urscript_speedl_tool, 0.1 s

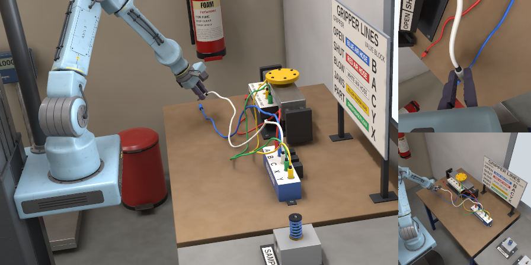R -78 770 1904, 48 88 9, -49 35 -80, 13. Camera 870, -5 43 90, 99 11 0

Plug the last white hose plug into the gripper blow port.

speedl(in_tool([0.103, -0.050, 0.015, 0.26, 0.56, -0.40]), a=5)
rq_move(254)
